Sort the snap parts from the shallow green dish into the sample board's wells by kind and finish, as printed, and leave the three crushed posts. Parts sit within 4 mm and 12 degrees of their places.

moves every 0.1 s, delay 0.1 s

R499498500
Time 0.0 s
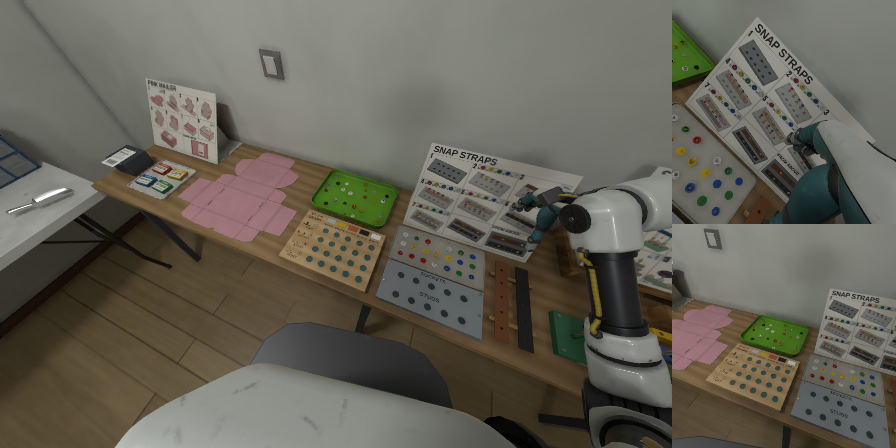C553 R609605330500600500520500598096t515488623i521606624m504606625r487607622l472604602e603604242

B501503500
B503510501
B506519503
B509529505
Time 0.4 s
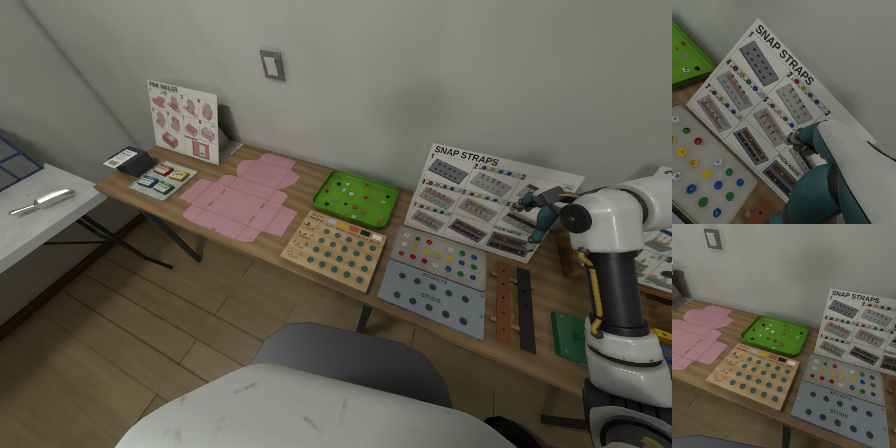C553 R608605330500600500520500598096t515488623i521606624m504606625r487607622l472604602e602604242

B512539506
B514547507
B516554508
B517560508
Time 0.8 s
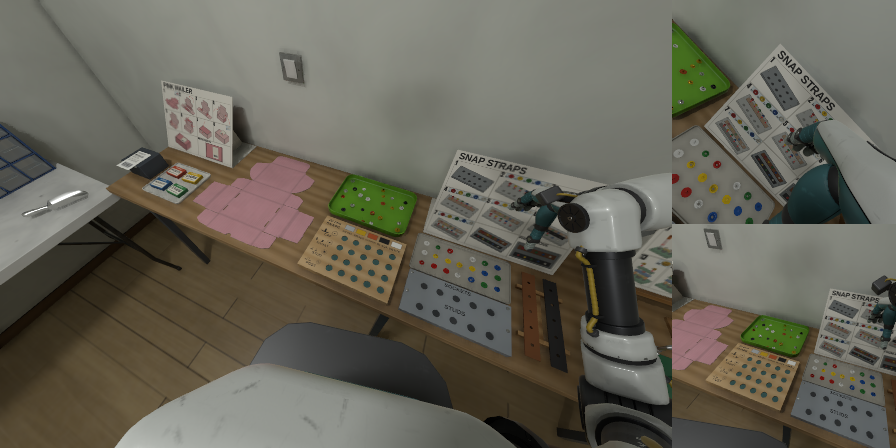C553 R608605330500600500520500598096t515488623i521606624m504606625r487607622l472604602e604605241

B518563509
R499499500 B520566510
B520566510
B520567510
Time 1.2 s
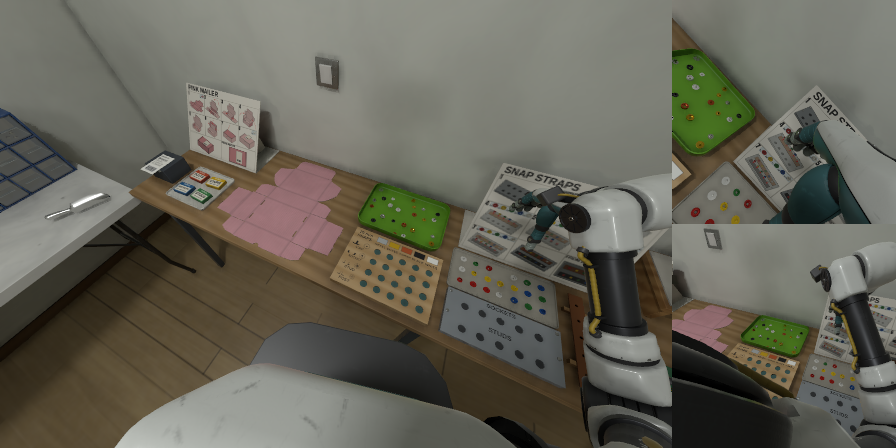C553 R609605330500600500520500598096t515488623i521606624m504606625r487607622l472604602e606604240

B519565509
B518560509
B516556508
B514548507
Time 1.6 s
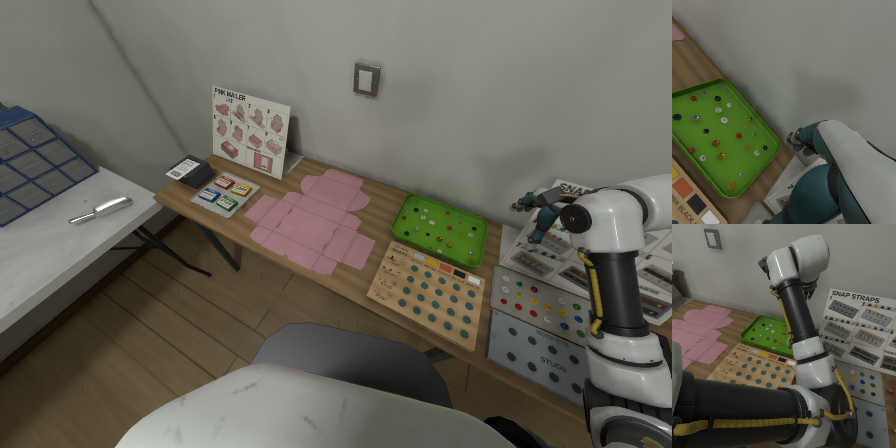C553 R609605330500600500520500598096t515488623i521606624m504606625r487607622l472604602e607604239

R501499498 B512541506
B510533505
B507524503
B504514502
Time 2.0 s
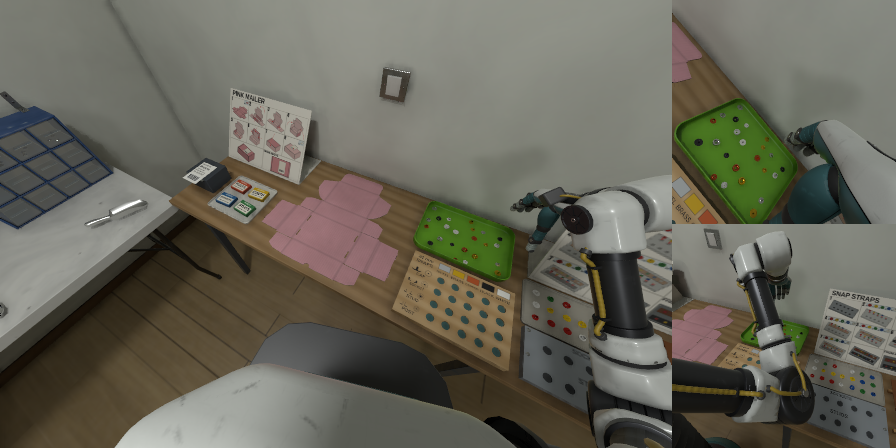C553 R610605330500600500520500598096t515488623i521606624m504606625r487607622l472604602e606604239

hold
hold
hold
hold
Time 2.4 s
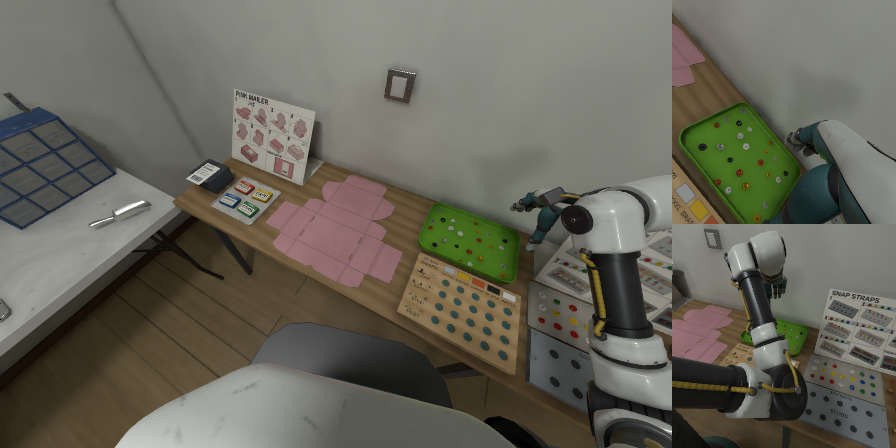C553 R609605330500600500520500598096t515488623i521606624m504606625r487607622l472604602e604604241

hold
R496498501
Ri499500500m500496500
Ri497500500m500476497r500484501l500495502
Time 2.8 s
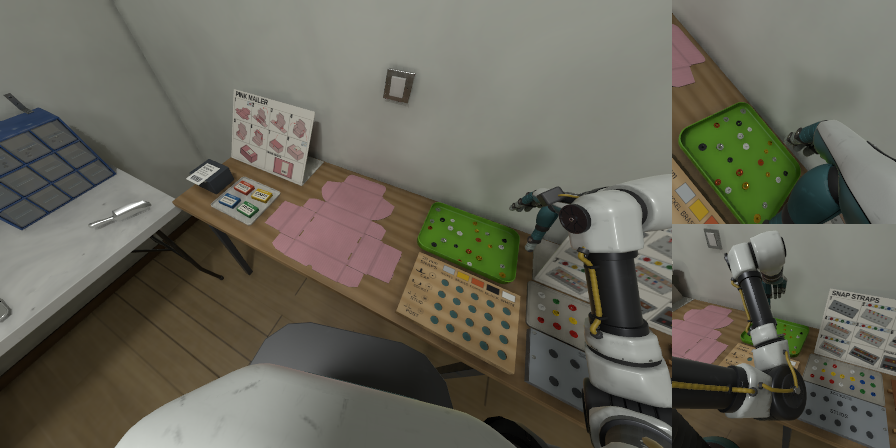C553 R609605330500600500520500598096t515488623i521606624m504606625r487607622l472604602e603604242

Ri496500500m501449480r500456492l502471507
Ri495500500m502444456r502437465l506442492
Rm502464456r503451448l507441464
Rm501487472r502477456l505465455
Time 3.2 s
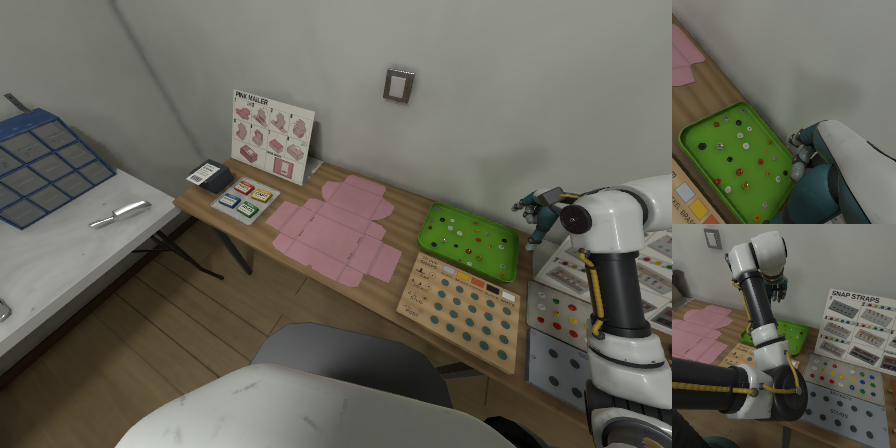C553 R609605330500600500520500598074t515488623i516605624m505549595r488550602l475559605e603604241

Rm501497491r501496479l501491465
Rm500499495r500500495l500500488
Rr500500498l501500498
Rr500500498l501500498
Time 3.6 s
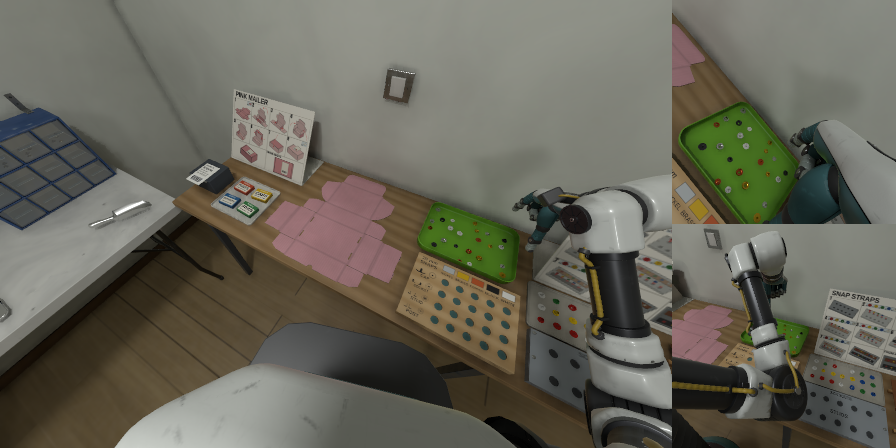C553 R609605330500600500520500598071t515488623i515605624m506543576r490539570l478538562e603604241

Rr500500498
Rr500500498
hold
Rl500501499
Rr500501499
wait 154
R500505502t500510501i500484501
R502512503t500512501i500483498
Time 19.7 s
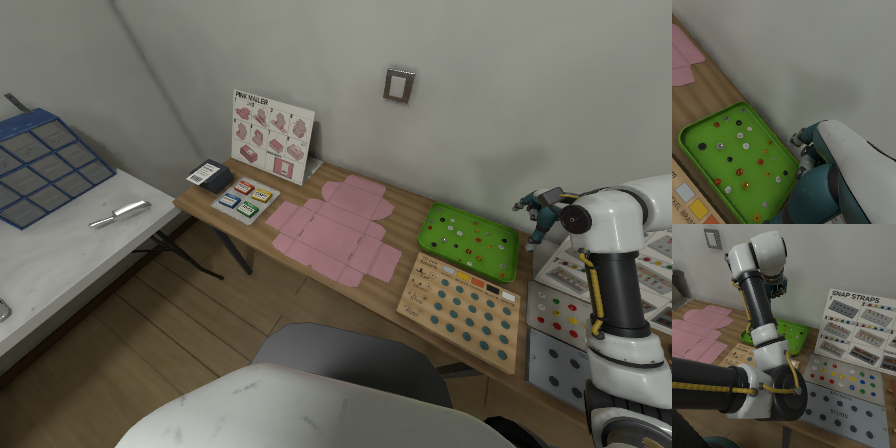C553 R609605330500600500520500598072t515488623i515605624m506544575r490540566l479539560e603604241

R504522505500499500500t500513501i500485496
R506529507500498500500t500510497i501486483
R508537508500497500500t500511491i501488485
R509542509t501513483i501490489
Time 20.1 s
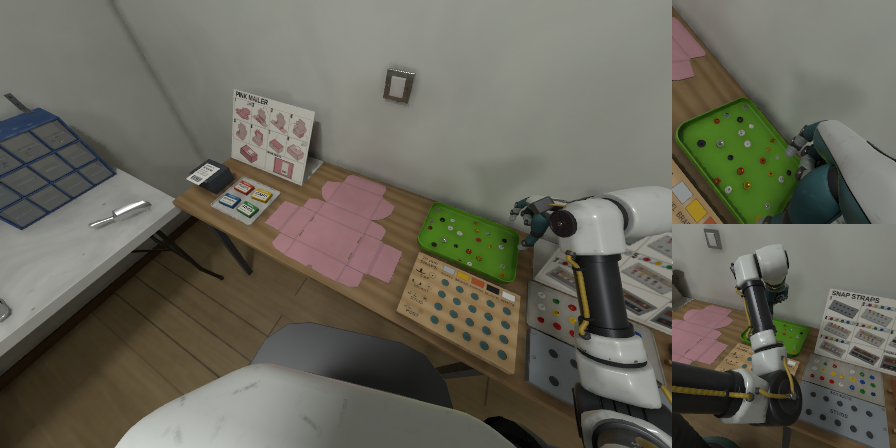C553 R611614332500600500519500598046t515502624i515584619m506544575r490540566l479539560e600607240

R509544509500498499500t501510485i501491497
R509543509500497499500t501511490i501495499
R509543510t501511497i501495500
R509544509501498500500t501511499i501496500
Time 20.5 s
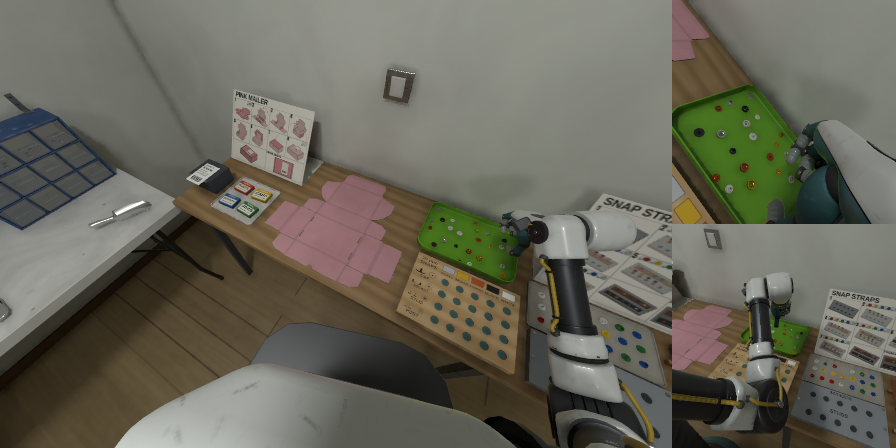C553 R615632336500600499515501599025t517517607i517571608m506544575r490540566l479539560e594613240

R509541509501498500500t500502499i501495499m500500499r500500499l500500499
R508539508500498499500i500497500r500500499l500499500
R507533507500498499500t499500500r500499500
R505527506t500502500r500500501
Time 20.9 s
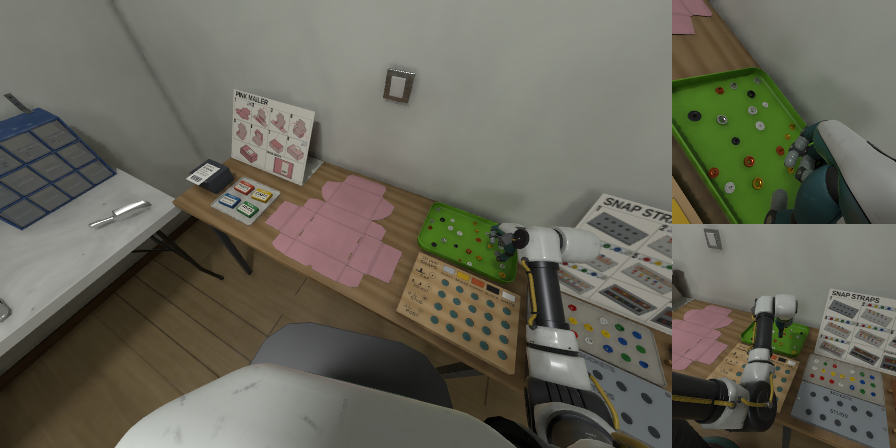C553 R620650340500600499512501599016t517524606i518566607m506544574r490540566l479539559e588616243

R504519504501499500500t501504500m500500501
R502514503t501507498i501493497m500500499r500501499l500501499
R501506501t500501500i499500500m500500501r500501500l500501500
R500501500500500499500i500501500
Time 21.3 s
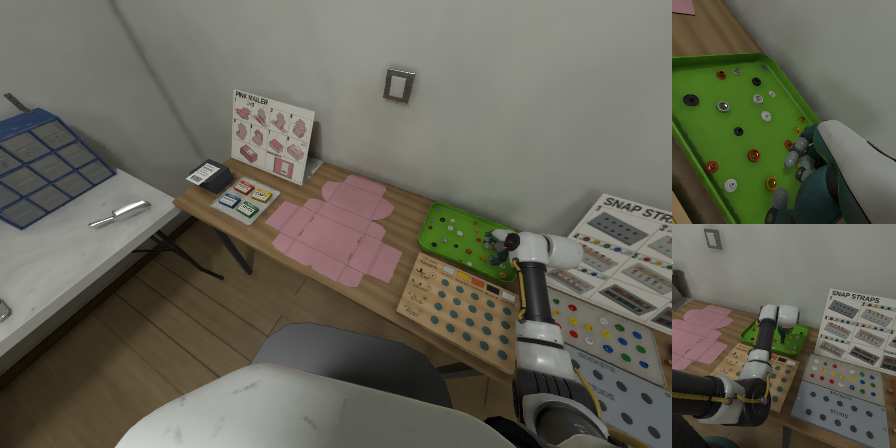C553 R622660342500600500510500599012t517527606i518565607m506543574r490540566l479539559e586617246

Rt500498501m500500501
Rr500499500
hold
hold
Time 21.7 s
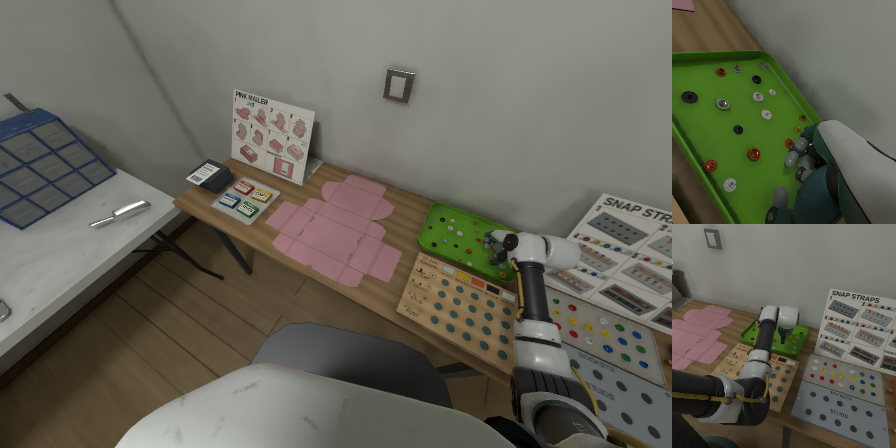C553 R622661342500600500510500599012t517527606i518566607m506543574r490541566l478539560e586617247

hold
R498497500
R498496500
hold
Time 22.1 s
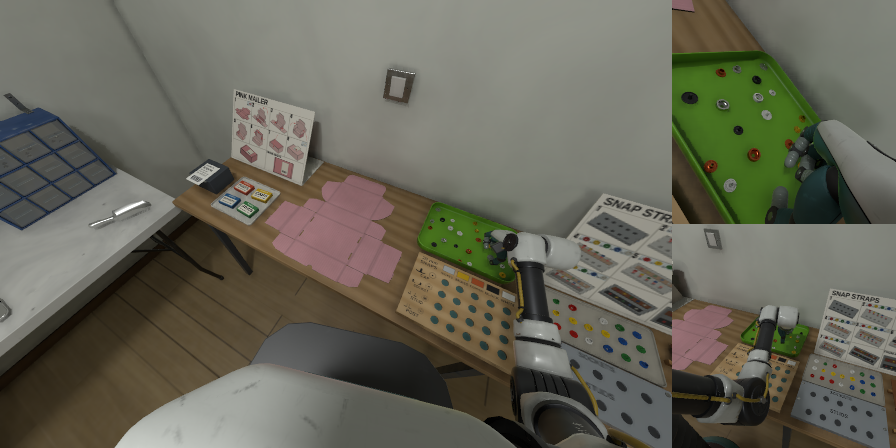C553 R622660342500600500510500599012t517528606i518566607m506543574r490540566l478539560e585617247

hold
hold
R493498503
R486499508500501500500
R477499515500502500500
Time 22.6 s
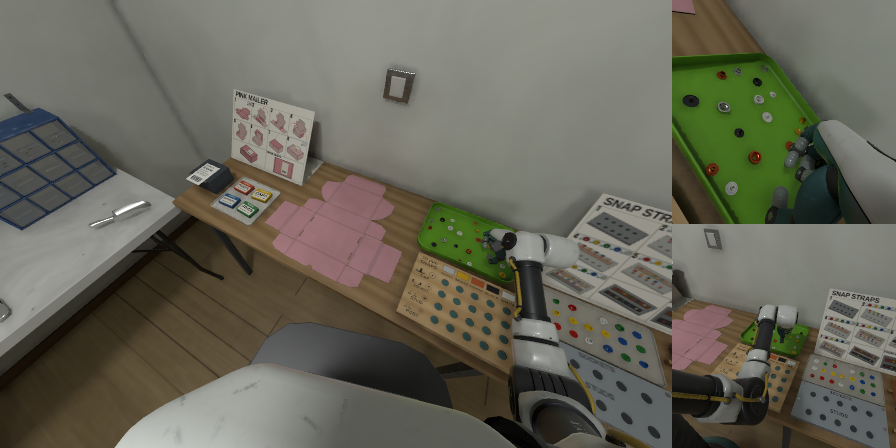C553 R620660343500600500510500599012t517528606i518566607m506543574r490540566l478539560e585618247

R471499520500503500500
R465499524500504500500
R463499525500504500500
R467499522500504499500
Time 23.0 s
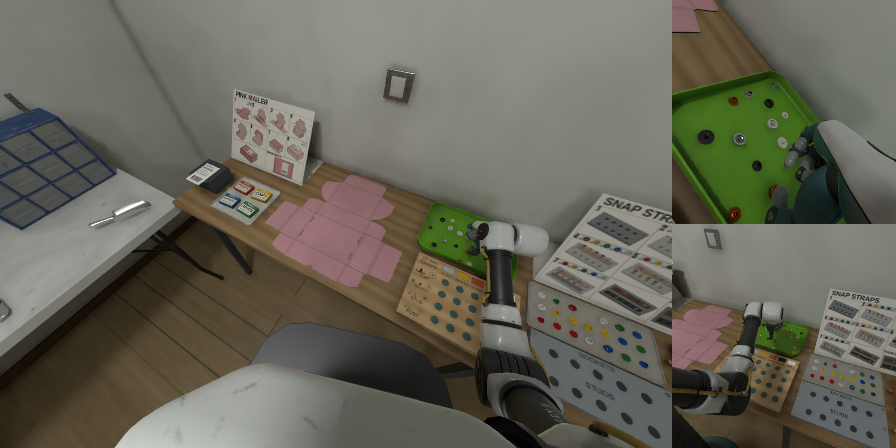C553 R608661352500600500515500599012t517528606i518566607m506543574r490540566l478539560e575621255

R472498518500503499500
R479498514500502500500
R485498510500502500500
R492498505
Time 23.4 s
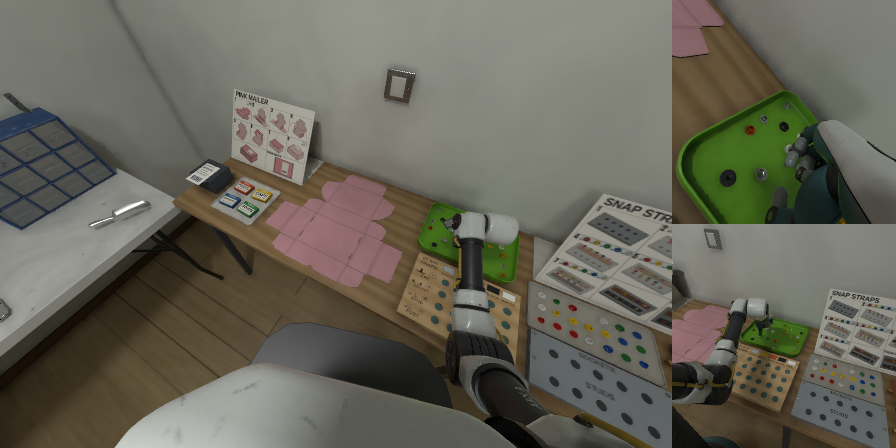C553 R598661359500600499519501598012t517528606i518566607m506543574r490540566l478539560e564621262

R496498501
hold
hold
hold
R499504500
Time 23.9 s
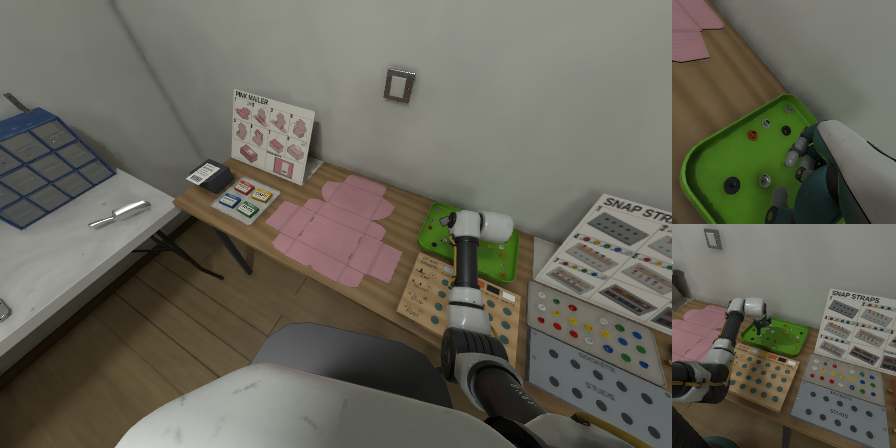C553 R597661360500600500520500598012t517528606i518566607m506543574r490540566l478539560e562621264

R499510500
R499513500
R499511500
R498508499
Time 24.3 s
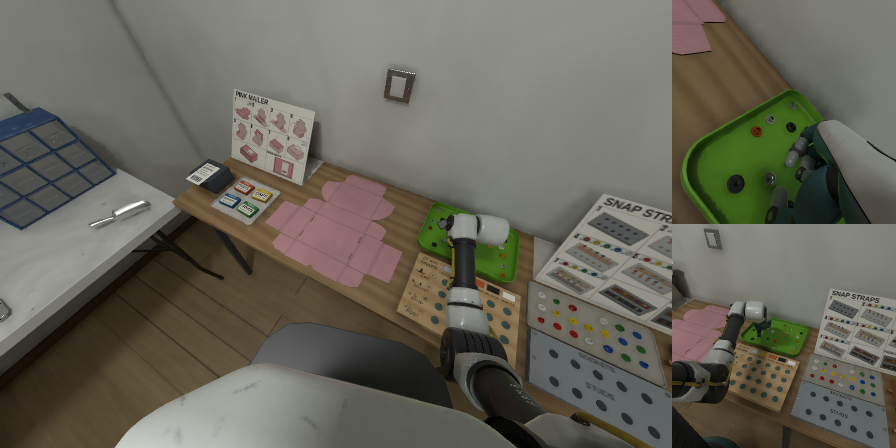C553 R597665360500600499520501598012t517528606i518566607m506543574r490540566l478539560e562621264

R498505499
R499502499
hold
hold
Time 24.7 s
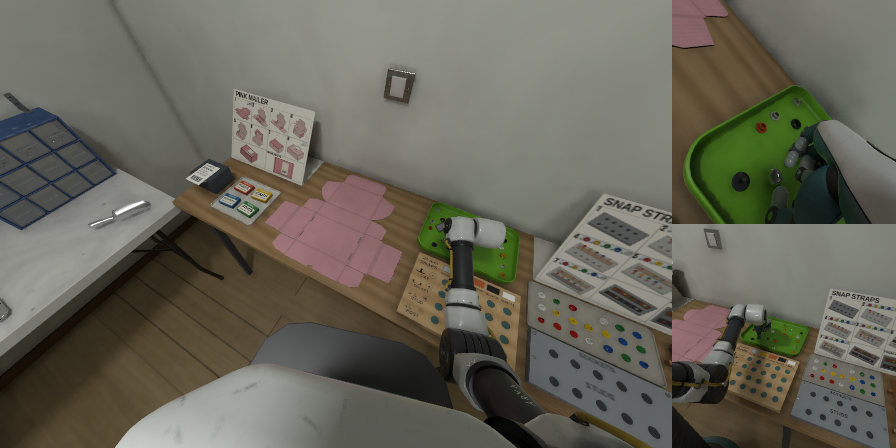C553 R597668360500600499520501598012t517528606i518566607m506543574r490540566l478539560e561621263

hold
R499499500
R499501500
R499502499
R499503499
R499503499
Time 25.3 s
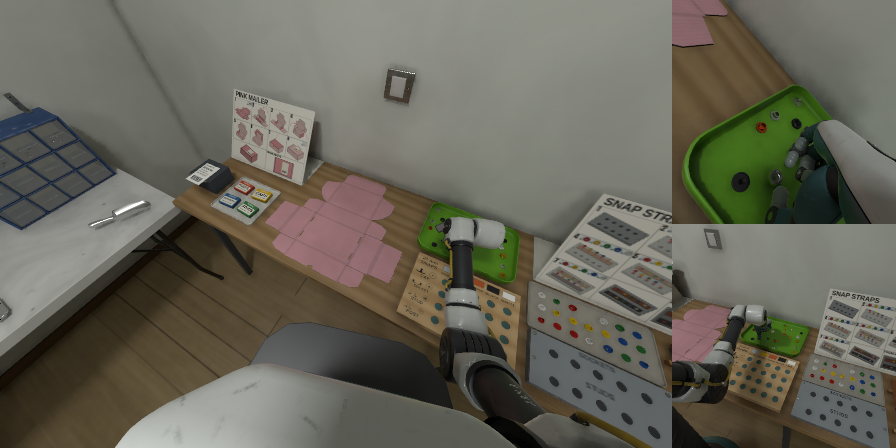C553 R597668360500600500520500598012t517528606i518566607m506543574r490540566l478539560e561621264

R499503499
R499503499
R498503499
R498503500
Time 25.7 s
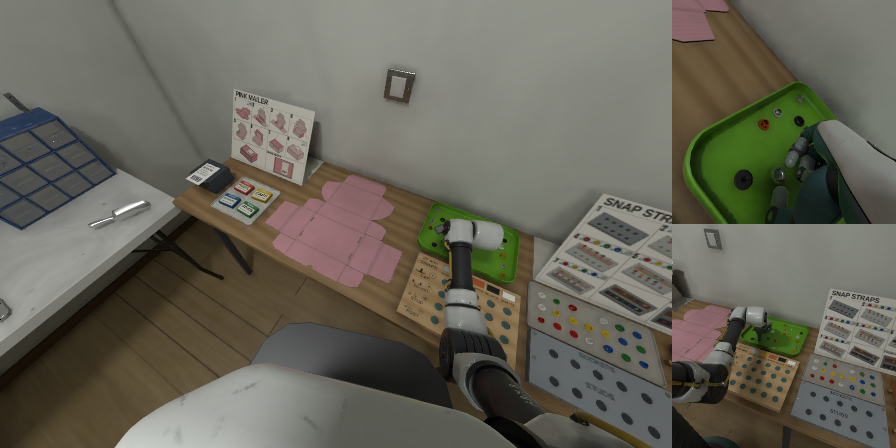C553 R597670360500600499520500598012t517528606i518566607m506543574r490540566l478539560e561621263

R499503499
R499503499
R499503499
R499498499
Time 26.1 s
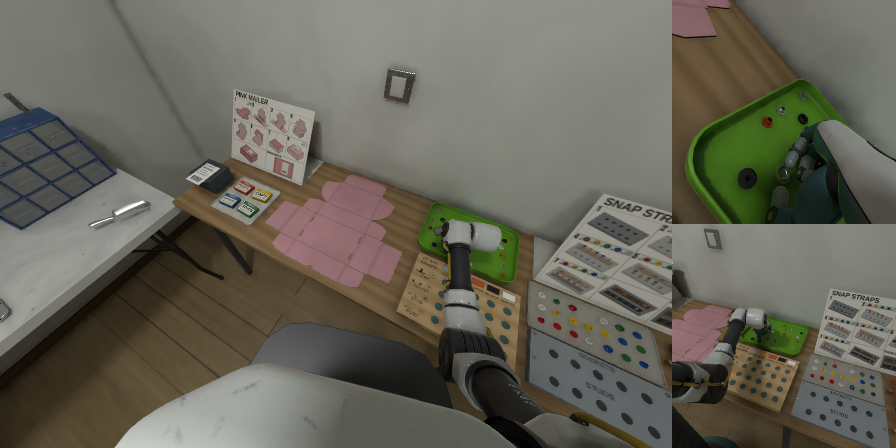C553 R597672360500600500520500598012t517528606i518566607m506543574r490540566l478539560e561621264

hold
Ri499501501
hold
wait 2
R499497500
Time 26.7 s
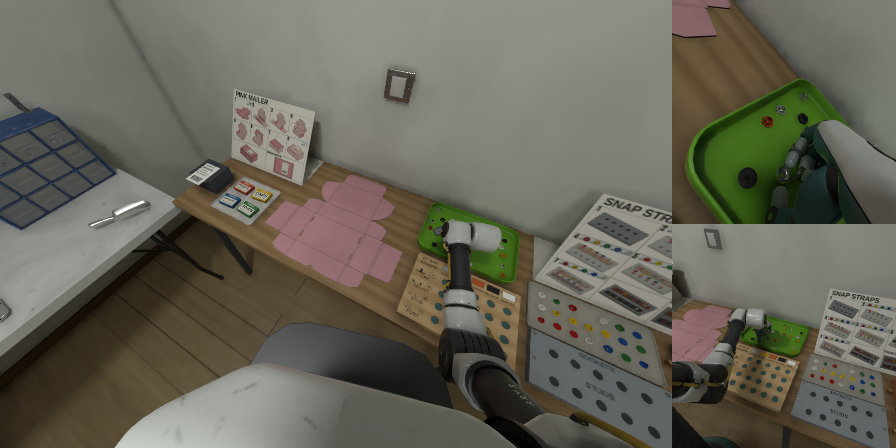C553 R597672360500600500520500598012t517528606i517566607m506543574r490540566l478539560e561622264

R500497500501500500500
R500497501
R501498501
R500499502
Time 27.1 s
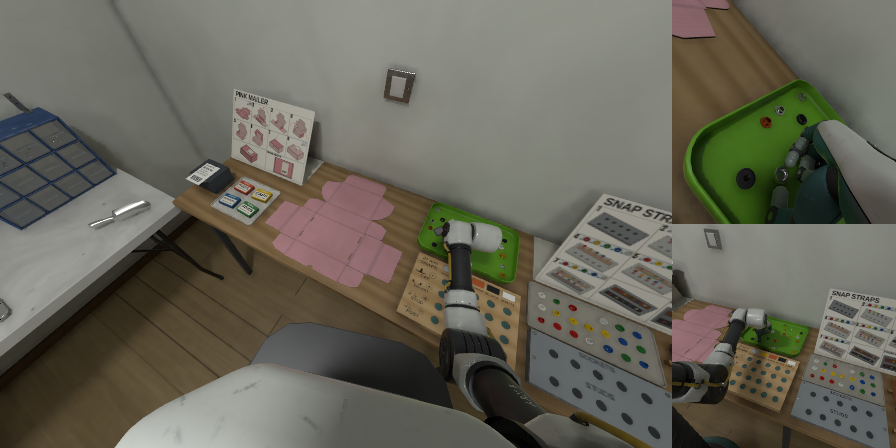C553 R597672360500600500520500598012t517528606i517567608m506543574r490540566l478539560e561621263

hold
R499500499
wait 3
Rt500505500i501495500
R499500499
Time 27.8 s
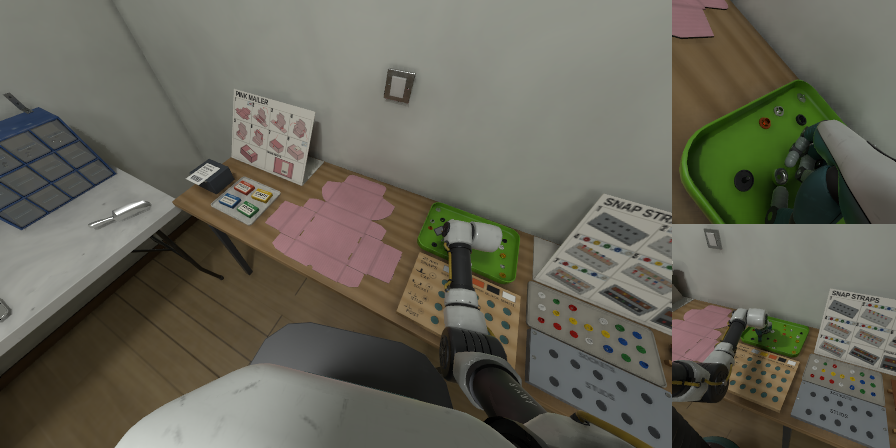C553 R598672361500600501520499598012t517528606i517567608m506543574r490540566l478539560e561621264

Ri501495500
Ri500495500
hold
Rt500498500i500499500
Rt500500499i500499499m500500497r500501498l501500498
Rr500500497
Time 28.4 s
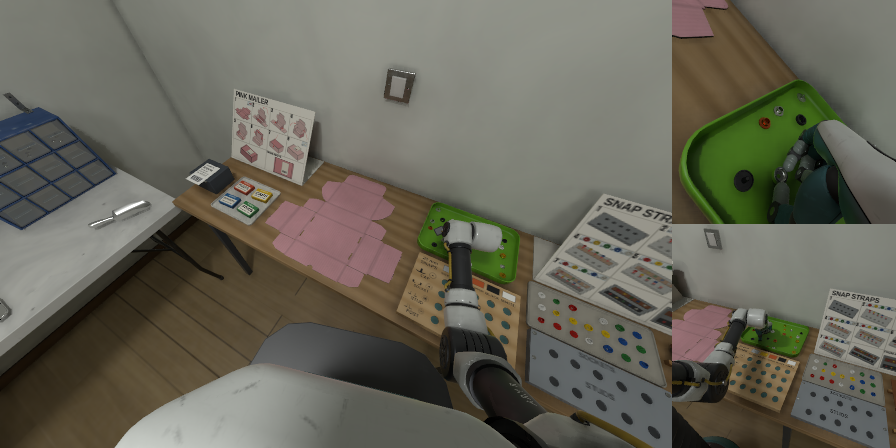C553 R598672361500600501520499598005t517531606i518561608m506543574r490540566l478539560e561621264

Rt500504498i500497499m500500497l501500497
Rm500500497r500500497
Rm500500497r500500497l500500498
Rt500502500m500500497r500500497l500500498
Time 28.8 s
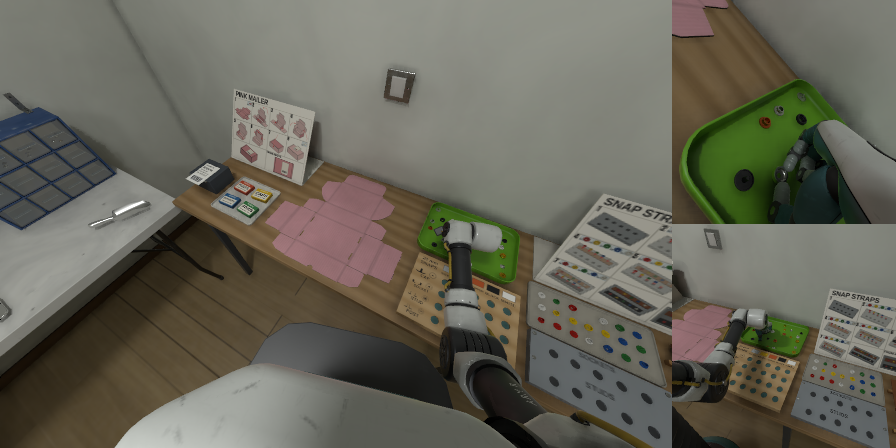C553 R598672361500600500520500598004t517532605i518560607m506543571r490540563l479540557e561621264

Ri500497500m500500497r500500497l500500498
R499498499m500500497r500501498l500501498
R499491499
R498483498t501503499i501496499m500501499l500501499
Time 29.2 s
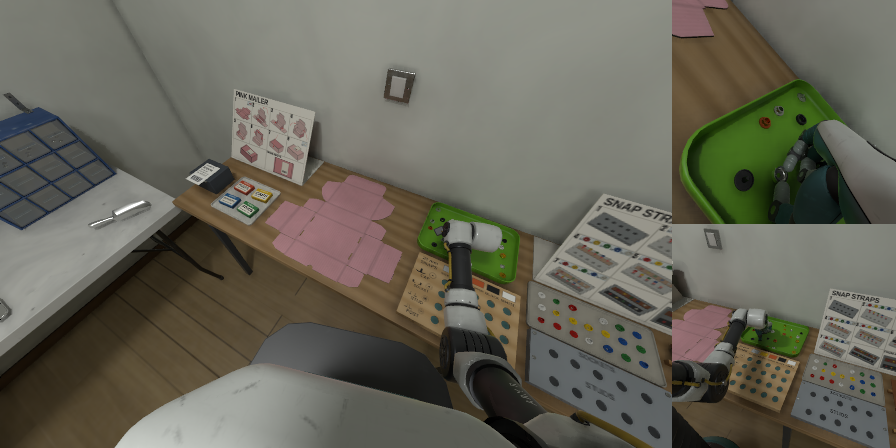C553 R598672361500600500520500598004t517533606i518560608m506543567r490540560l479540554e561621264

R496474491t501502499r499501499
R492473479m500500501r499501500
R488481465i500498499m500500502r500501501l500500501
R484491455t500502499
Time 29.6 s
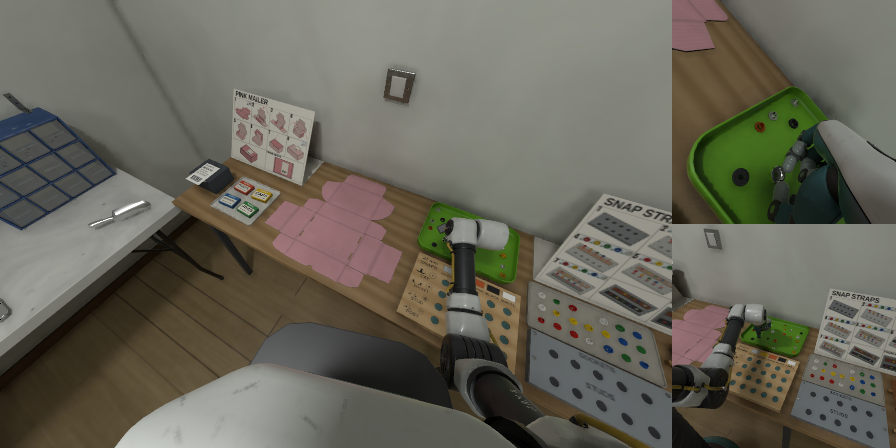C553 R596664356500600501520499598004t518533606i519559608m506544566r490541559l478541553e561623259

R482498449r500500501
R482499449t499503499i500497499
R483499450i501496499
R483499450t500504498m500500499r500500499l501500499
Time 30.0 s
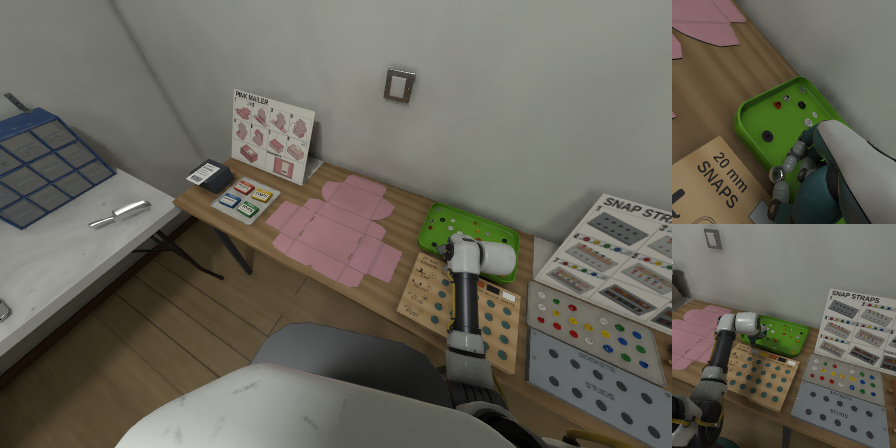C553 R590662338501600501520499598003t518533606i518559608m506544567r490541560l478541554e558629240

R483500452i501496498
R483501456m500500498r500501498
R486503464l500500499
R490506473
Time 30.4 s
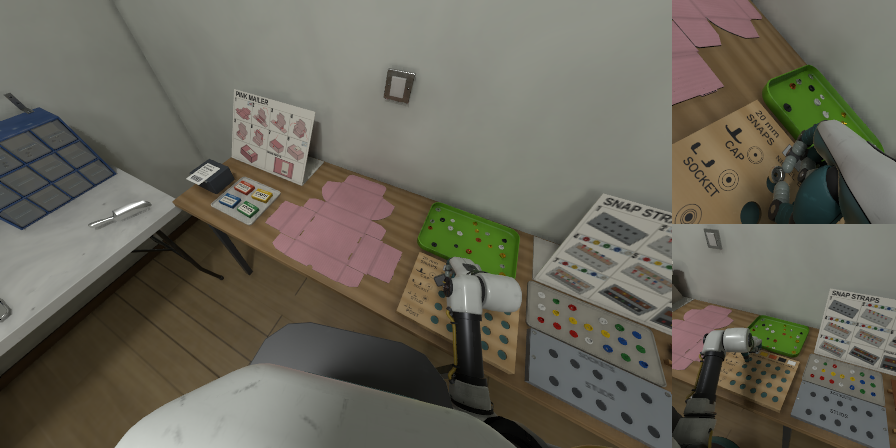C553 R583663318501600501520499598003t518533607i519559608m506544566r490542559l479541554e555630220

R494509484t500503498
R497510494t500502499i500497499m500500501r500500501l500500501
Rm500500502
R499502501r500499502
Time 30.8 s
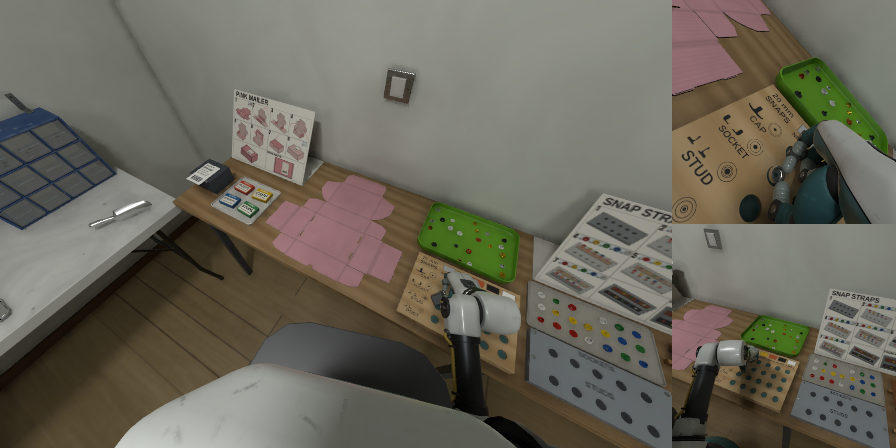C553 R581666310500600501520499598003t518533607i518559608m506544566r490542558l478541553e553629211

hold
hold
hold
hold
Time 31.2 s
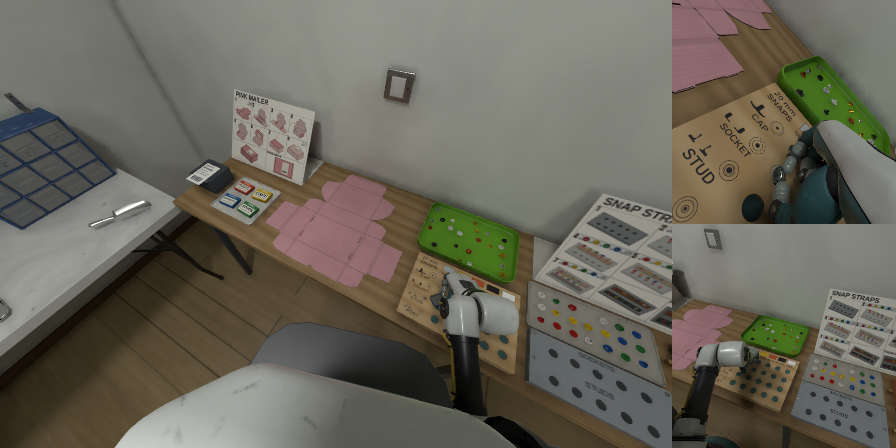C553 R581667310500600501520499598003t518533607i518559608m506544567r490541560l478541554e552629211

hold
R499500502
hold
hold
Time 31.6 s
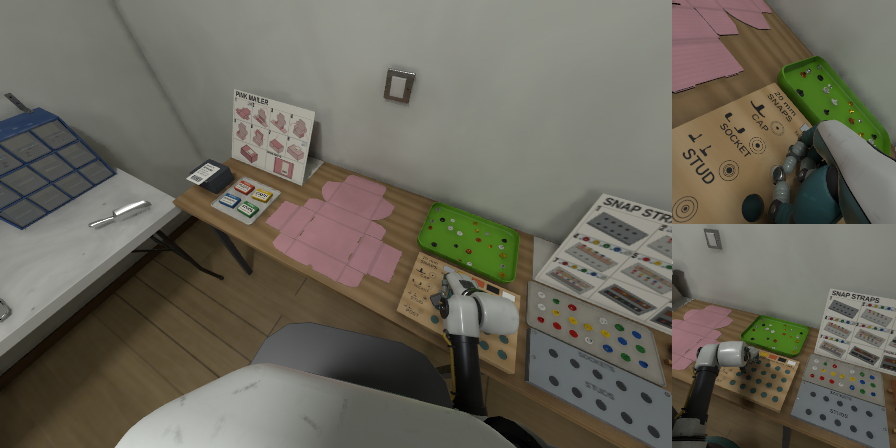C553 R580667310500600500520500598003t518533607i518558608m506544567r490541560l478541554e552629211

hold
Rt500501499i500499499
Rt500500499i500499500
Rt500498500i500502500
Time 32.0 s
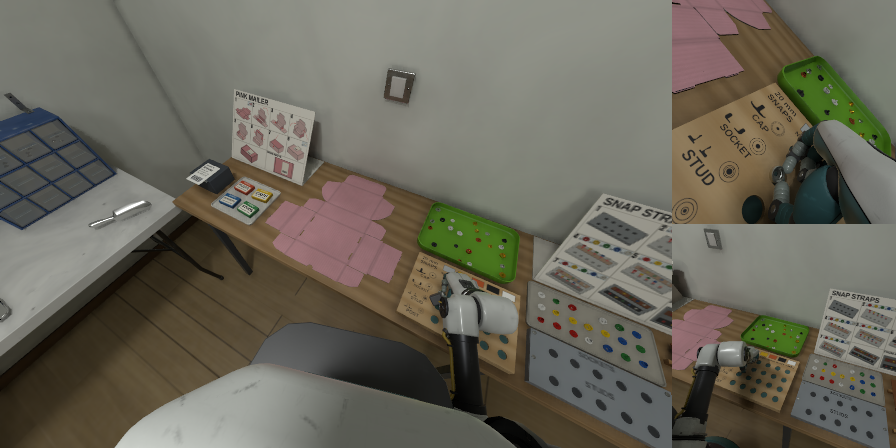C553 R580667311500600500520499598003t518533607i518558608m506544567r490541560l478541554e552629212

Rt500495501i499504500
Rt500492502i499509500m500500502r500500502l500500501
Rt500496500i499507500l500500502
Rm500500505r500500503
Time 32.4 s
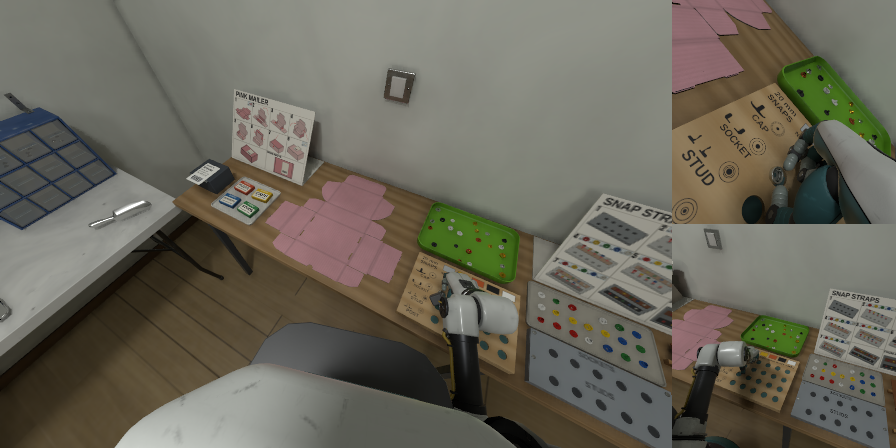C553 R580667311500600501520499598012t518527607i518564608m506544568r490541561l478541554e552629212

Rm500500505l500500502
Rr500500502
Rm500500502r500500502l500500502
R500495501
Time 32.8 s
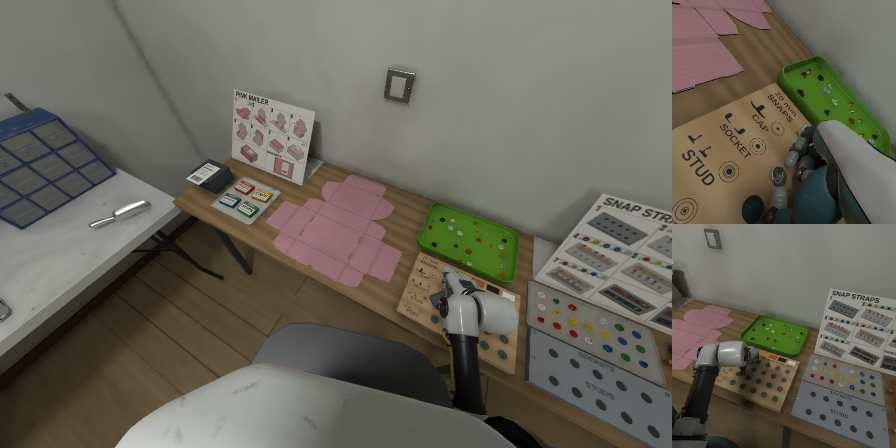C553 R580667311500600500520499598013t518527607i517567608m506544573r490541564l478541557e552629212

R502488503500501500500r500500502
R509485511500504500500r500499501l501499501
R519489522500508500500r500499501l501498502
R528494532500511500500
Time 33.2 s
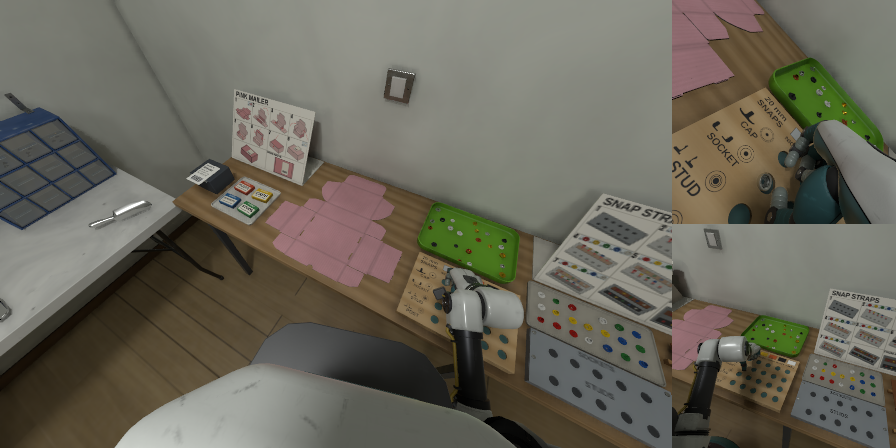C553 R583663313500600501523499597013t518527607i517567608m506544574r490541566l478540558e554629214

R532497537500513500500
R535499539500514500500
R535499539500515499500
R535498539500515499500
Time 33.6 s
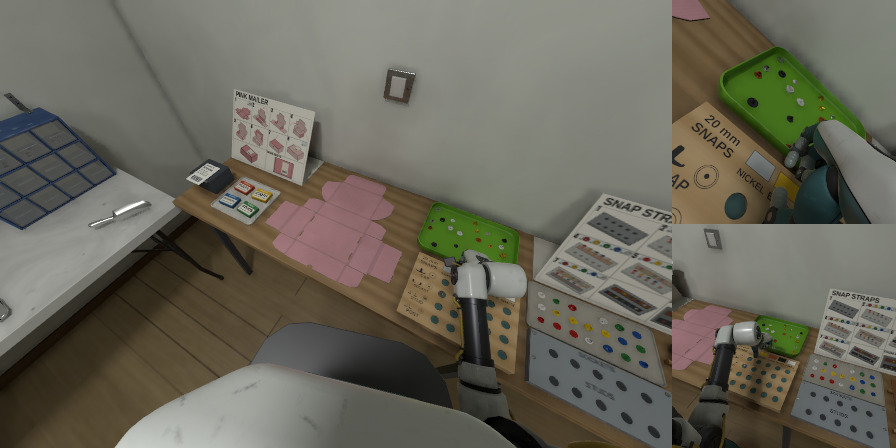C553 R597663328499600500541500591013t518527607i517567608m506544574r490540566l479539560e561629229

R534498539500514499500
R531499535500513499500
R527500531500512500500
R520502524500509500500
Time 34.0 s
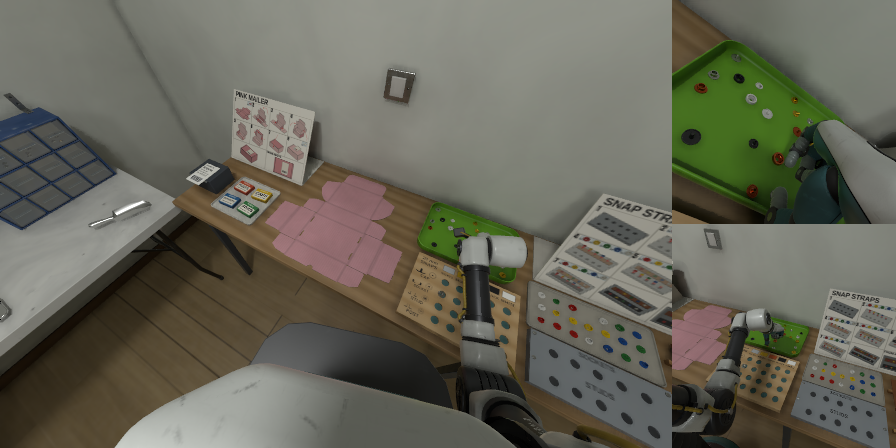C553 R611663343500600500558500582013t518527607i517567608m506544574r490540566l479539560e566626248

R514505516501506499500
R507505508
R502502503500501499500
hold
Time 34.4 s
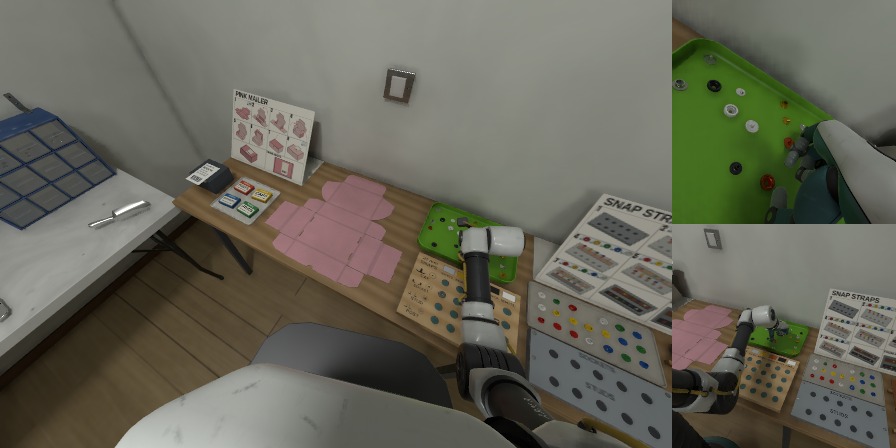C553 R616665349500600500564500577013t518527607i517567608m506544574r490540566l479539560e567622257

hold
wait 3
R499498498
hold
hold
